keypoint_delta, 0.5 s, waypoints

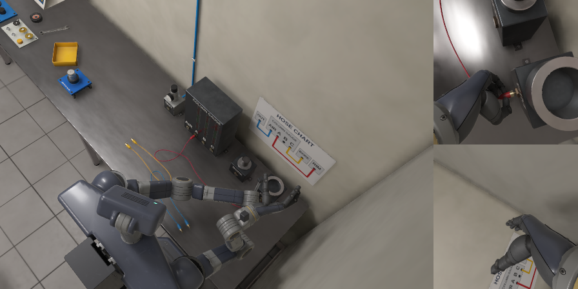R 336 1069 432, 35 -17 92, 93 0 -36, 96, tips 15 -12 123, 21 106 124, 4 106 125, -13 107 122, -28 104 102. L 372 1577 521, 70 71 -10, 58 -64 -50, 2, tips 17 -35 106, 19 -57 108, 7 -46 62, -10 -44 55, -22 -42 51. Base. Camera 1607, 9 88 47, 99 -10 0

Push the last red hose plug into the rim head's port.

R500500500500500500501500500 L510497510498502503504496499t504479486i504520486m500500500r499500500l500500500 B500500500
